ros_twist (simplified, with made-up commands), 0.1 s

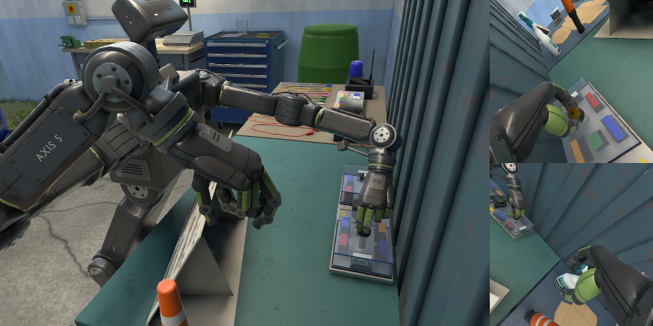R 404 -420 382, 0 0 -100, 97 26 0, 46, tips 15 16 124, 24 77 126, 6 77 125, -10 40 66, -21 39 59. L 594 -19 95, 0 -1 -100, 11 99 -1, 20, tips 15 -30 124, 24 -63 125, 7 -65 125, -10 -43 56, -22 -42 51. Base. Camera 543 -759 660, -30 83 -48, 95 31 -5

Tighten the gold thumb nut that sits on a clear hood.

right_twist: {linear: {x: 0.000, y: 0.000, z: 0.000}, angular: {x: 0.00, y: 0.00, z: 0.00}}
right_gripper: {position: 0.046}
right_thumb: {thumb_x: 0.000, thumb_y: 0.000, thumb_z: 0.000}
right_index: {index_x: 0.000, index_y: 0.000, index_z: 0.000}
right_middle: {middle_x: 0.000, middle_y: 0.000, middle_z: 0.000}
right_ring: {ring_x: 0.000, ring_y: 0.000, ring_z: 0.000}
right_little: {little_x: 0.000, little_y: 0.000, little_z: 0.000}
left_twist: {linear: {x: 0.000, y: 0.000, z: 0.000}, angular: {x: 0.00, y: 0.00, z: 0.00}}
left_gripper: {position: 0.004}
left_thumb: {thumb_x: 0.000, thumb_y: 0.027, thumb_z: 0.017}
left_index: {index_x: 0.002, index_y: -0.015, index_z: 0.002}
left_middle: {middle_x: 0.008, middle_y: -0.012, middle_z: 0.001}
left_ring: {ring_x: 0.000, ring_y: 0.000, ring_z: 0.000}
left_little: {little_x: 0.000, little_y: 0.000, little_z: 0.000}
cmd_vel: {linear: {x: 0.000, y: 0.000}, angular: {z: 0.00}}
